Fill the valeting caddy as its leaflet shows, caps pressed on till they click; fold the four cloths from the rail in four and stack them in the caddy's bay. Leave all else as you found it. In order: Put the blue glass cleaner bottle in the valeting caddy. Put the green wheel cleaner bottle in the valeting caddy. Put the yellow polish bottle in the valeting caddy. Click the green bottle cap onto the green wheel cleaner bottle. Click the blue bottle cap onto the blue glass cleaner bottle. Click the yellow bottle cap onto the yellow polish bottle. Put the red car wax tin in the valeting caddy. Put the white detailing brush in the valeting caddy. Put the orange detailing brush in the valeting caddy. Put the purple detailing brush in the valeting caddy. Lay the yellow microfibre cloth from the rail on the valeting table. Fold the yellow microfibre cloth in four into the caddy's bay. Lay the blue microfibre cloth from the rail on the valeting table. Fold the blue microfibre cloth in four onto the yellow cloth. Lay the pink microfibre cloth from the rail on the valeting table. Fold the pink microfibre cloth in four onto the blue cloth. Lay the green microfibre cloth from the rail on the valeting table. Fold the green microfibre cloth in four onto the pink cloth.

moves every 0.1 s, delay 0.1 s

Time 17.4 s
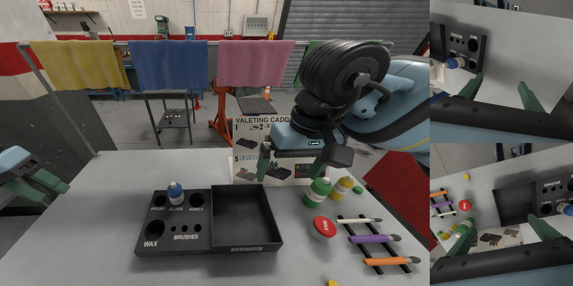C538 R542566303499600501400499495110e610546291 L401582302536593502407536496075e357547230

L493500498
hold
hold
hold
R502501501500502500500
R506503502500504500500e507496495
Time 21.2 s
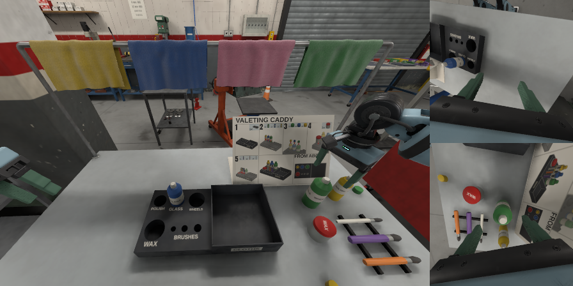C538 R594592326500600500461500592086e637547263 L398582302537593502407537496075e357547227

R501530502
R501532501
R501531500
R500529500
R500525500
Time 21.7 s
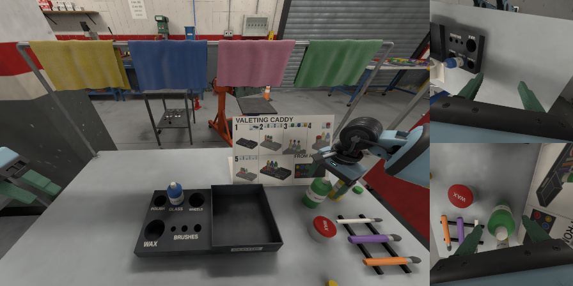C538 R594608327500600500461500592086e637552263 L398582302537593502407537496075e357547227

R500517500
R500510500
hold
hold
R500500500
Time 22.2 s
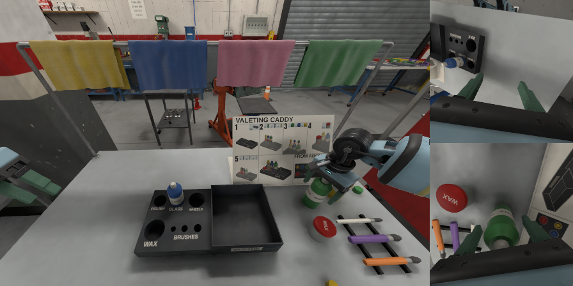C538 R594615327500600500461500592086e637555263 L398582302537593502407537496075e357547227

hold
R500500500500500500496
hold
R500500500500500500496
R500500500500500500496
R500500500500500500496
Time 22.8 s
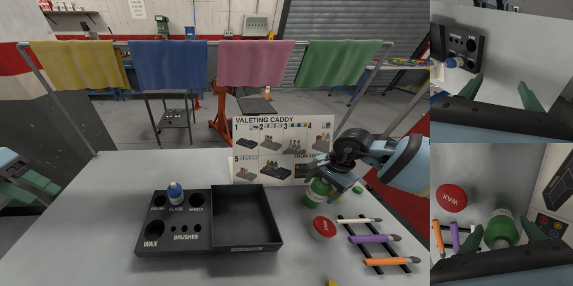C538 R594615327500600500461500592078e637555263 L398582302537593502407537496075e357547227

R500500500500500500496
R500500500500500500496
R500500500500500500496
R500500500500500500496
R500500500500500500496
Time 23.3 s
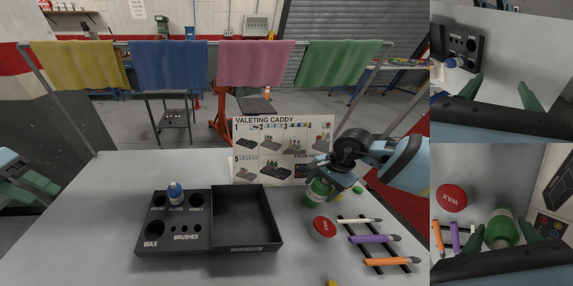C538 R594615327500600500461500592068e637555263 L398582302537593502407537496075e357547227

R500500500500500500496
R500500500500500500496
R500500500500500500496
R500500500500500500496
R500500500500500500496
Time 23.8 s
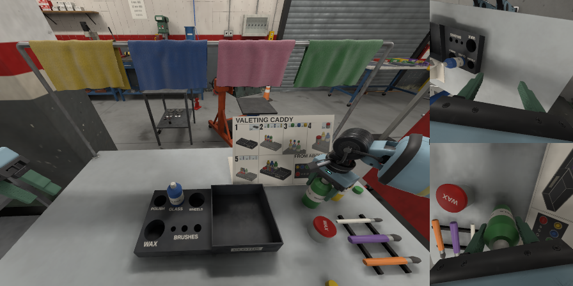C538 R594615327500600500461500592058e637555263 L398582302537593502407537496075e357547227

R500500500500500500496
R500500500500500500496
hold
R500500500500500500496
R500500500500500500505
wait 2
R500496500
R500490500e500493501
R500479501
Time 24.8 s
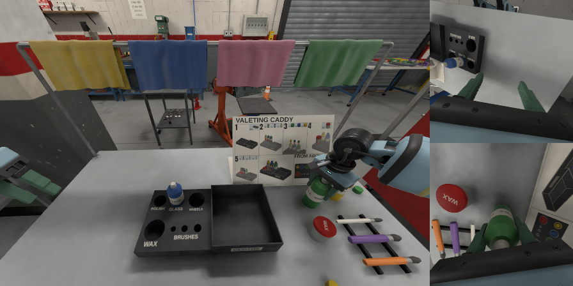C538 R594614327500600500461500592054e637555262 L398582302537593502407537496075e357547227

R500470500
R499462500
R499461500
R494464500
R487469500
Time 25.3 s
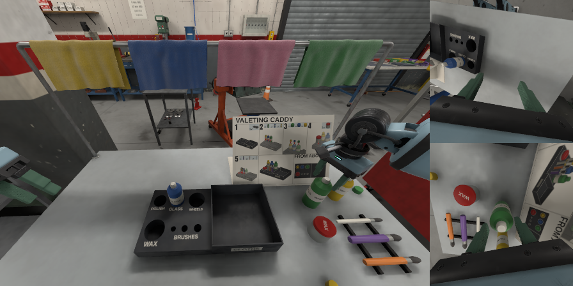C538 R594598327499600500461499592055e637550263 L398582302537593502407537496075e357547227

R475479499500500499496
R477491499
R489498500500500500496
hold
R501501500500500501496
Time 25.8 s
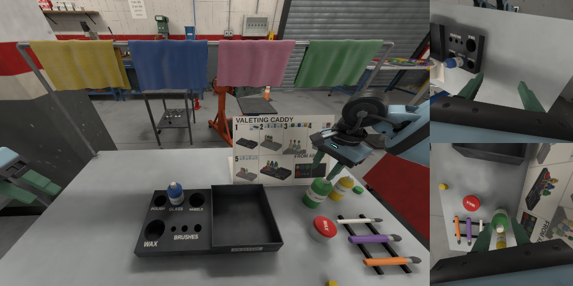C538 R586589326500600500461500592042e634547268 L398582302537593502407537496075e357547227

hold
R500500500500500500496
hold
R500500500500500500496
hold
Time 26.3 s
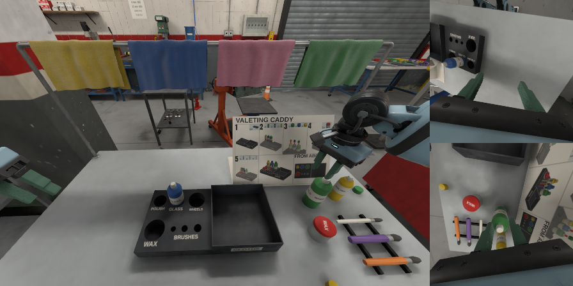C538 R586589326500600500461499592034e634547268 L398582302537593502407537496075e357547227

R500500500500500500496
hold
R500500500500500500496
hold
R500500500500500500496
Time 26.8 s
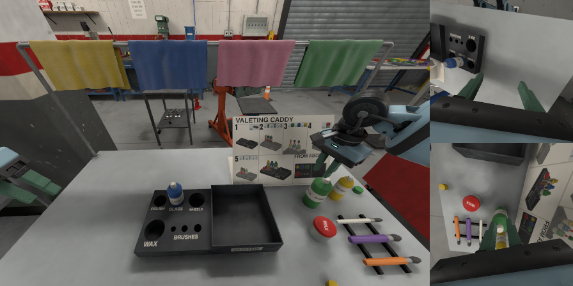C538 R586589326500600500461499592022e634547268 L398582302537593502407537496075e357547227

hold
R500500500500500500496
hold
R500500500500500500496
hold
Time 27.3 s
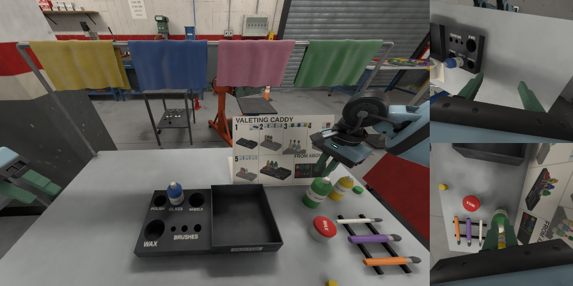C538 R586589326500600500461499592014e634547268 L398582302537593502407537496075e357547227

R500500500500500500497
hold
R500500500500500500540
R501500500500500500540
R503500500500500500540
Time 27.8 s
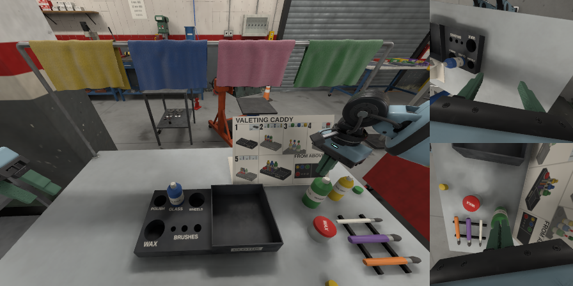C538 R586589326500600500461499592010e634547268 L398582302537593502407537496075e357547227

R506501501500500500540
R509502501500500500535
R511502501
R513502501
R513502500
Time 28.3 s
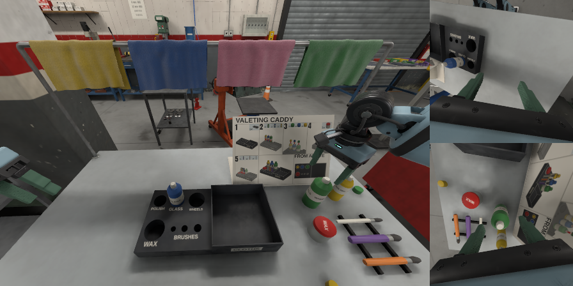C538 R589590327500600500461499592074e635548266 L398582302537593502407537496075e357547227

R511503500
R507504501
R503505501
R501505500
hold
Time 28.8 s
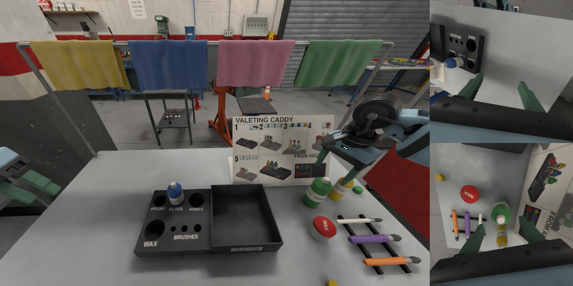C538 R594591327500600500461499592074e637548264 L398582302537593502407537496075e357547227

R500501500
hold
hold
R500504500
R500509500
R500517500
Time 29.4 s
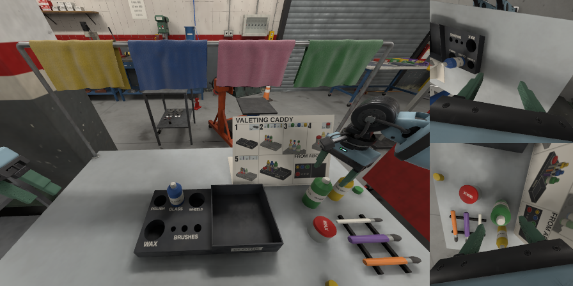C538 R594593327500600500461499592074e637549263 L398582302537593502407537496075e357547227

R500523499
R500530499
R500533500
R500532500
R500527500
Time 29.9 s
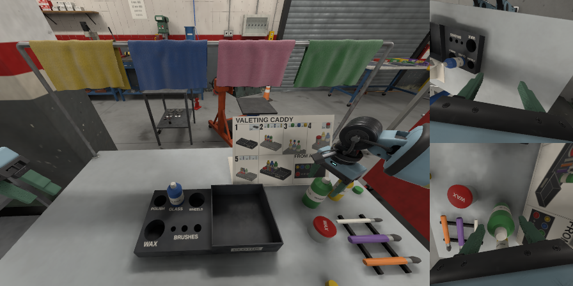C538 R594608327500600500461500592074e637553263 L398582302537593502407537496075e357547227

R500519499
R500511500
R500505500
hold
hold
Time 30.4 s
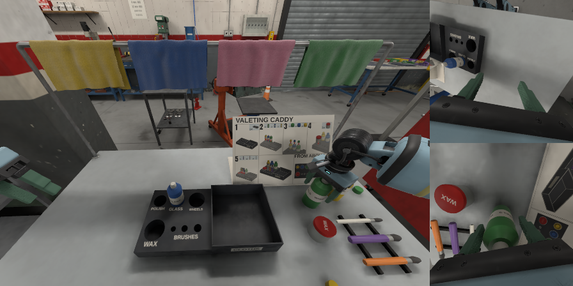C538 R594615327500600500461499592074e637556263 L398582302537593502407537496075e357547227

hold
R500500500500500499494
hold
R500500500500500500494
R500500500500500500494
hold
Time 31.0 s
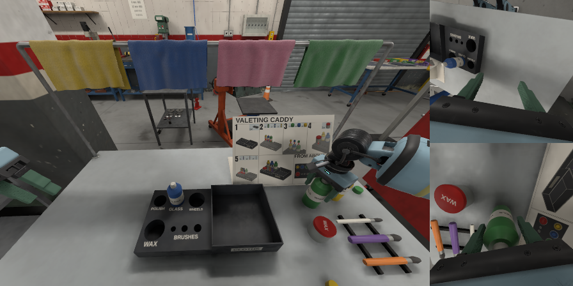C538 R594615327500600500461500592062e637556263 L398582302537593502407537496075e357547227

R500500500500500500494
hold
R500500500500500500494
hold
hold
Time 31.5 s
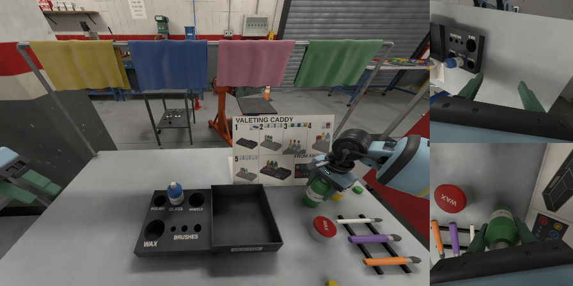C538 R594615327500600501461500592054e637556263 L398582302537593502407537496075e357547227

hold
R500500500499500500494
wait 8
R500499500
R500497500
R500495500
R500492500
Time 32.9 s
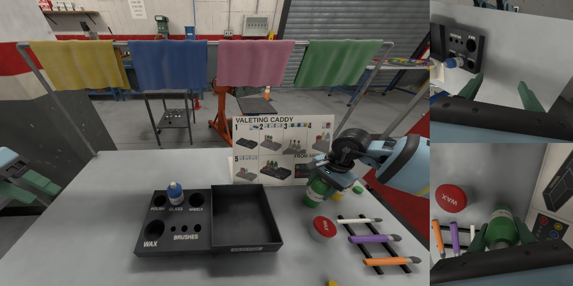C538 R594615327500600500461501592054e637556263 L398582302537593502407537496075e357547227

R500491500
R500491500
R500493500
R500495501
Re500496501
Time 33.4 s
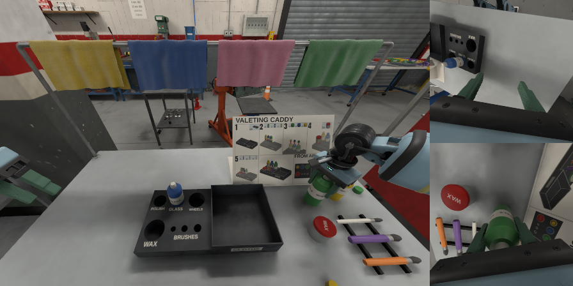C538 R594611327500600500461500592054e637555263 L398582302537593502407537496075e357547227

hold
hold
hold
R500496499
R500492499
R499486500
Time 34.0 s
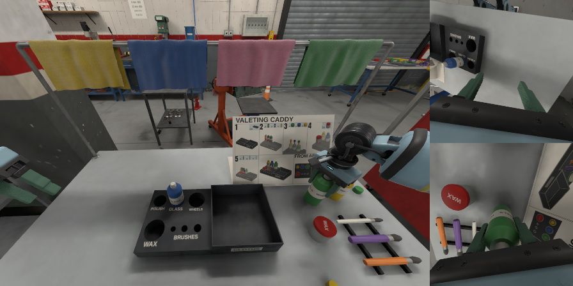C538 R594610327500600500461501592054e637553263 L398581301537593502407537496075e357547227

R499481500
R500474500
R500468500
R497466501
R492469500
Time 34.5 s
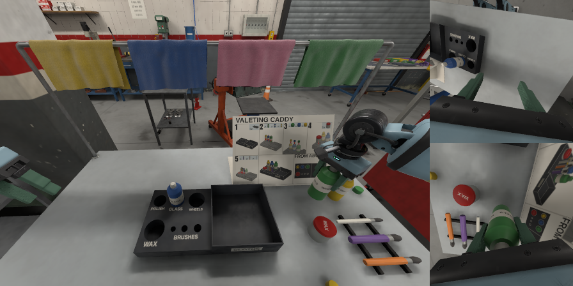C538 R594599327500600500461500592054e637551263 L398581301537593502407537496075e357547227

R482478500
R472487499
R462493499e487495519
R456497498
R453499498
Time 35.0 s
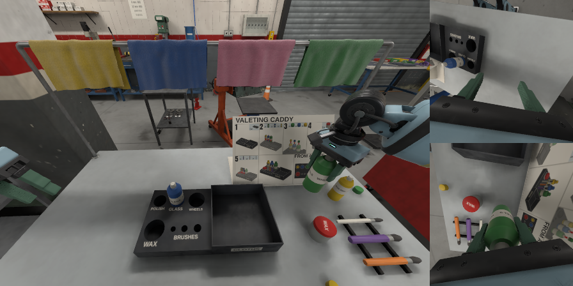C538 R582589326500600500461500592054e633547270 L398581301537593502407537496075e357547227

R453500498
R453500498
R453499497
R453499497e472497524
R453499498e470496523
